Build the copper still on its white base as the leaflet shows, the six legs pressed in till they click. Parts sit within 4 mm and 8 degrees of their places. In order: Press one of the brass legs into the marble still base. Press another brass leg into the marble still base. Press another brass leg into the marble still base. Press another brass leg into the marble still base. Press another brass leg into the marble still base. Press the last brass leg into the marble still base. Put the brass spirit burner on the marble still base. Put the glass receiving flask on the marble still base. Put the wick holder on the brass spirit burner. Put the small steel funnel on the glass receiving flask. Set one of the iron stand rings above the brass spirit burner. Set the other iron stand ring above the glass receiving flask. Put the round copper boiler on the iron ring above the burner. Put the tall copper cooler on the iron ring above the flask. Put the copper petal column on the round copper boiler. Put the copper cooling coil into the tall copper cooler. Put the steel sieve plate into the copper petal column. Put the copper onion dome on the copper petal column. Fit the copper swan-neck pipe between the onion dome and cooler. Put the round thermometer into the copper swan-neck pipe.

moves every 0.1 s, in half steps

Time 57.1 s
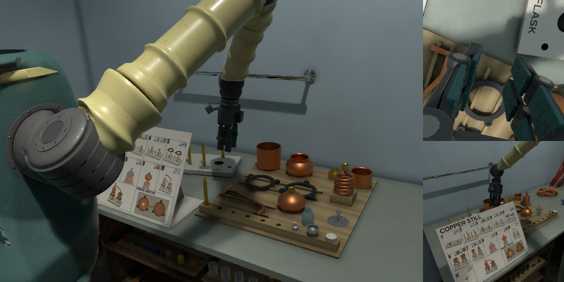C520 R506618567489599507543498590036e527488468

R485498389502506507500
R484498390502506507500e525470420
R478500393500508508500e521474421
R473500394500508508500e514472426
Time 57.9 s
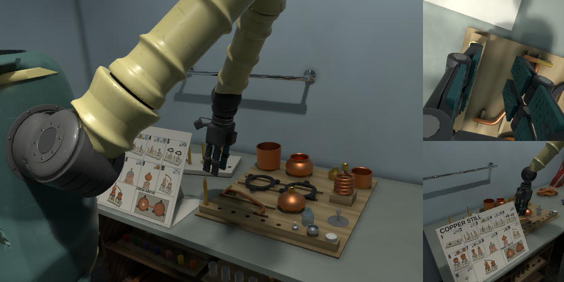C520 R495618518480597513553499585036e531473435

R479520449499504504500
R489516474
hold
hold
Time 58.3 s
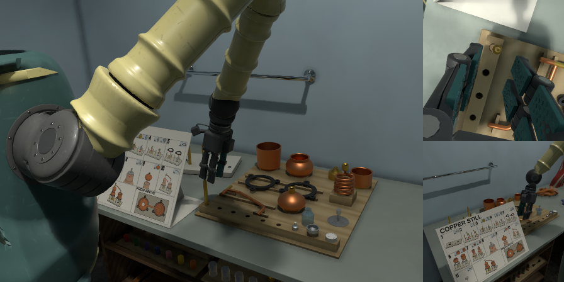C520 R493620513479597513555500584036e531472433

R500500500500500500500
R500500500
R497502500
R494518503
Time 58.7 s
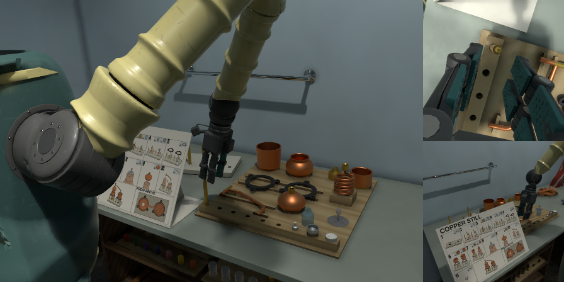C520 R493621513479597513555500584036e531472433

R492534503
R490546508
R490546508
R490542505
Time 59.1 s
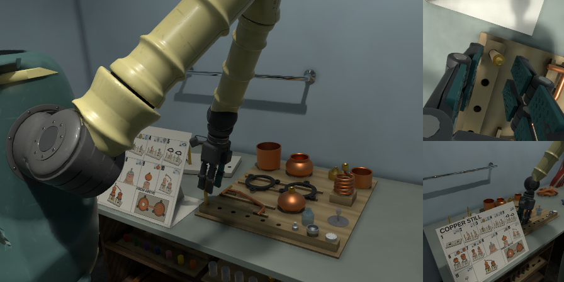C520 R491631515479597513555500584036e530475444

R493532505
R494516503
R499504501
hold
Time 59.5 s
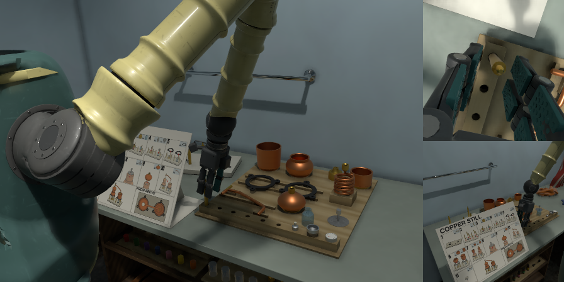C520 R490634515479597513555500584036e529477449

R500500500500500500464
hold
hold
hold
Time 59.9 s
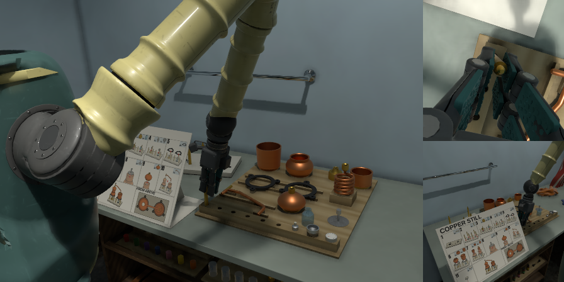C520 R490634515479597513554500584010e529477449

hold
hold
R500478500
R501458501
R508448510
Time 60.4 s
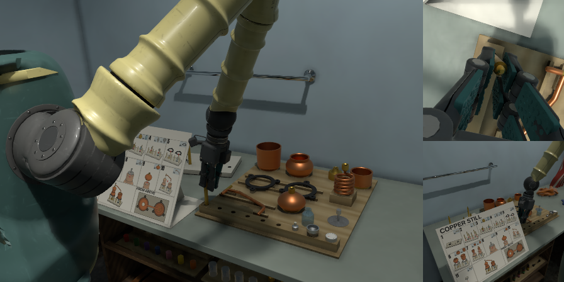C520 R490628515479597513555500584010e529475445

R518454525500498500500
R533472549500494500500
R544492570500492500500
R550502584500492500500
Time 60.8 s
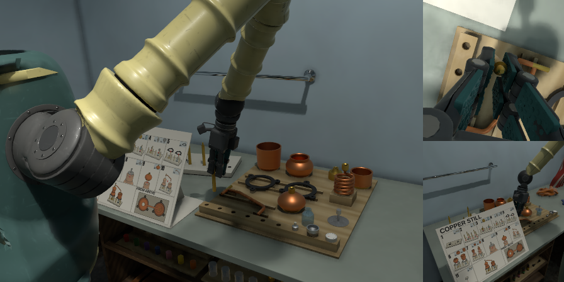C520 R498623527479597512551501586010e534479441

R549506588500492500500
R542506590501490499500e524554539
R537504593501490499500
R533506595501492499500
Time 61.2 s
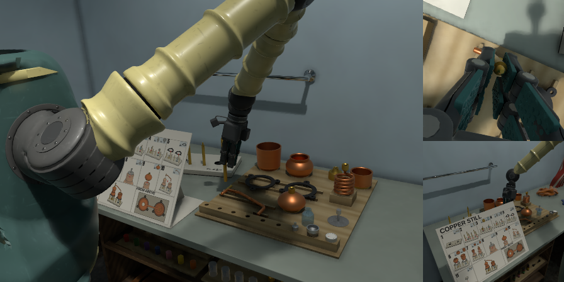C520 R507624547478597510544501590010e540491449

R528506596503492500500
R521504598503490500500
R516504598501490499500
R510506601501492499500
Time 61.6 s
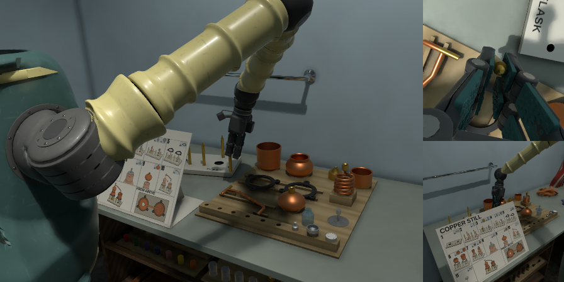C520 R512625569477597508538501593010e539501463

R505506602501492499500
R499506599501492499500e478552569
R494510592503492500500
R495520571503494500500
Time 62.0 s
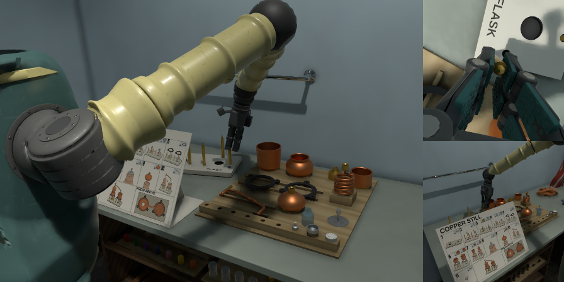C520 R512627590476597507532501595010e534513478

R496524545501496499500
R495516520
hold
hold
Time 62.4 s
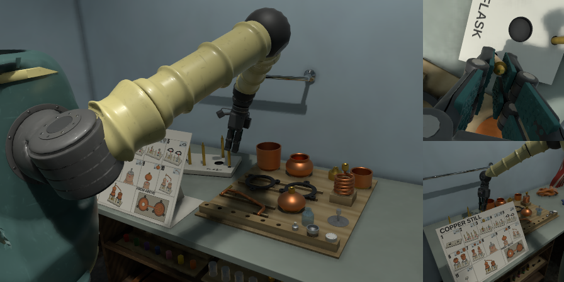C520 R511631594477597507531500595010e532518484

R500498500
hold
R500502503501500501500
R503504503
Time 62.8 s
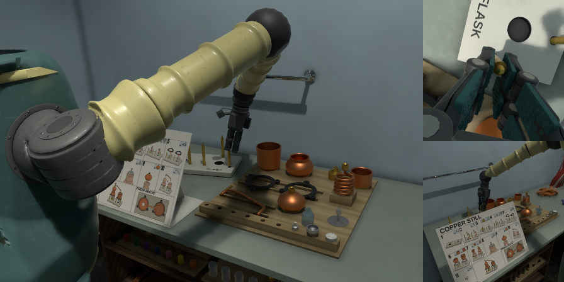C520 R511631594476597508531500595010e532518484

R501510501
R500518500
R500522500
R500522500
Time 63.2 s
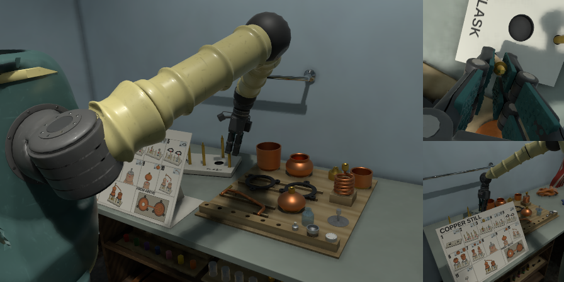C520 R512635594476597508531500595010e532520484

R500524500
R500520500
R500518500
R500516500
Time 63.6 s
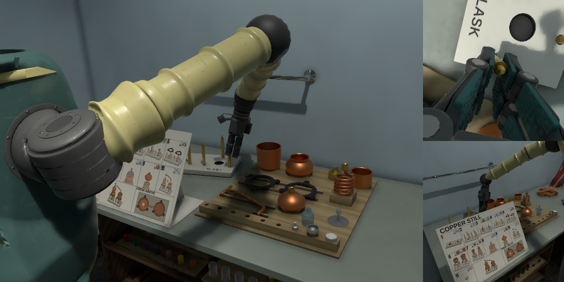C520 R512636594475597508531500595010e532522485

R500504500
R500490500
R500488500
hold
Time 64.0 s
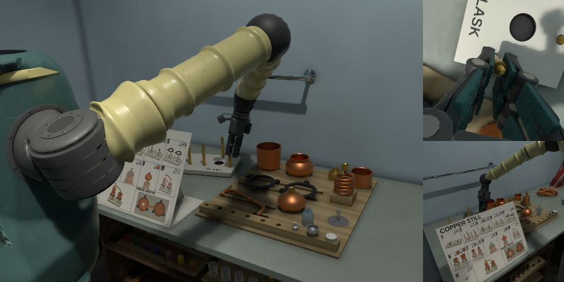C520 R512636594476597507531500595010e532521485

hold
R500494503501500501517
R502498504
R501502501
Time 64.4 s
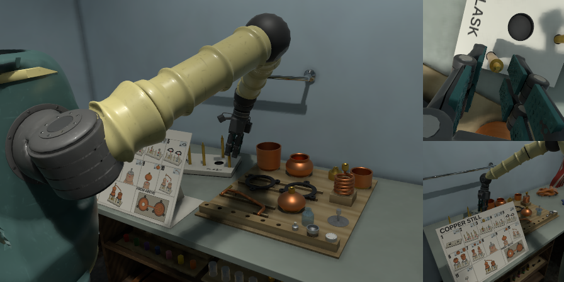C520 R512635595476597508531500595028e532521485

hold
hold
hold
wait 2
R497476500
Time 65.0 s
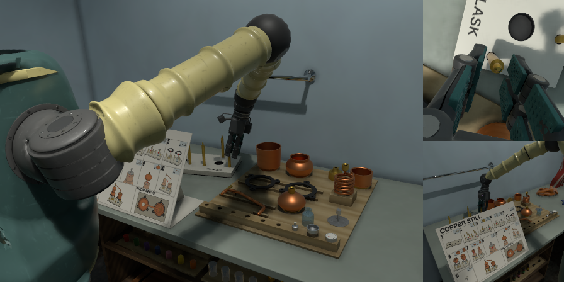C520 R512636595476597508531500595028e532521485

R499450499500500500536
R501434499
R507434498499500499500
R528448493497502497500e506476478
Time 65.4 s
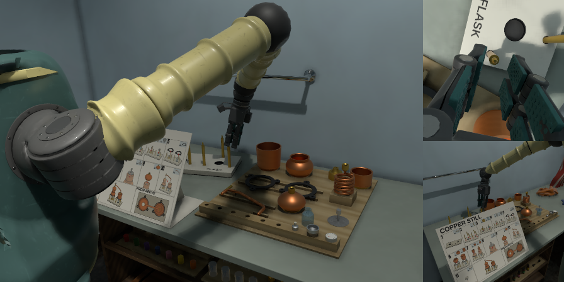C520 R512623594476597508531500595028e531514482

R553468483498504496500
R579492472497506494500
R596506466495508493500
R602514466495510493500
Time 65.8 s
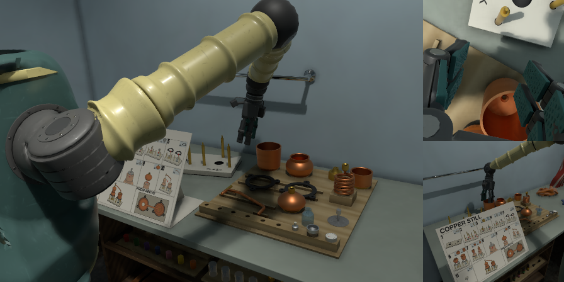C520 R528620589480598507535500594064e535512476

R603514464495508493500
R604514463497508492500e524514473
R604514463497510492500e523514475
R603516464497510492500e522518479
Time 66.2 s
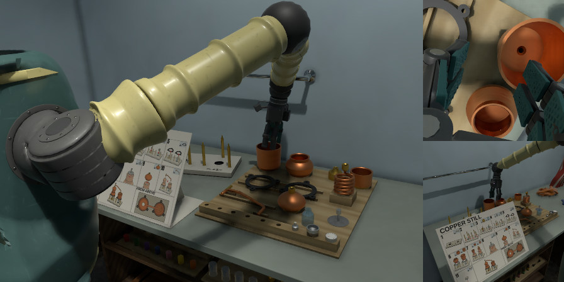C520 R551623581486599506541501591064e541515470

R605516466495508490500
R603516464495508490500
R603514464497508492500
R603516464497508492500
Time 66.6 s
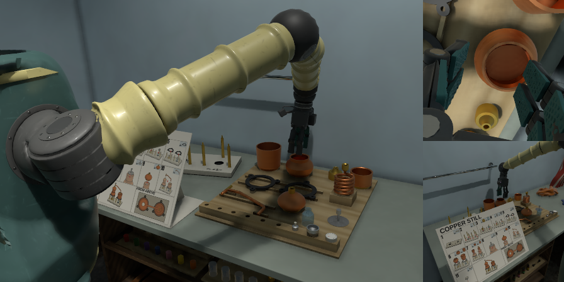C520 R575627573492600503547501588064e545520467

R603518464495508490500
R603520464495510490500e515536495
R596518469497510492500
R578520474498506493500
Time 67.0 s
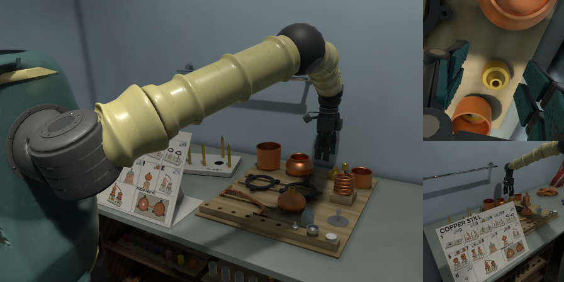C520 R595631566497600501553501585064e548528466

R554520482497504494500
R527512492498502496500
hold
R497498500
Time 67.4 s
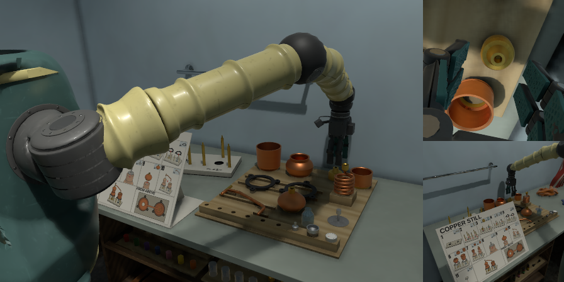C520 R605634563499600500555501584064e548531467

hold
hold
hold
hold
hold
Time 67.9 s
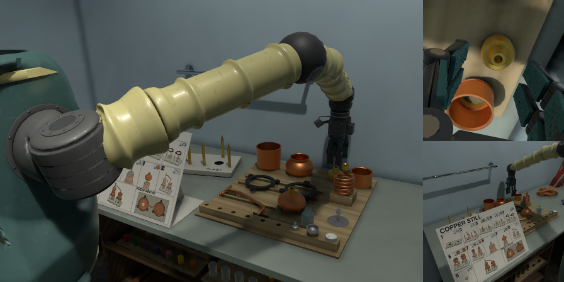C520 R605634563500600500555500584064e548531467

hold
R499504507
R496512513
R496524510
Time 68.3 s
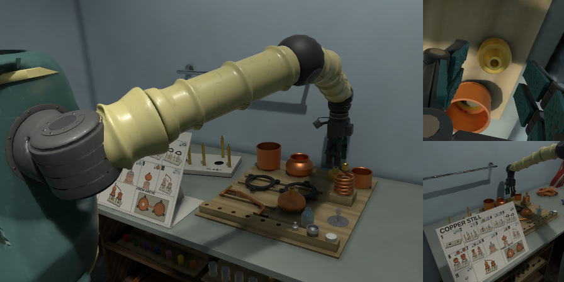C520 R604635564500600500555500584064e548533468

R500534503
R501544499
R500546500
R499540501
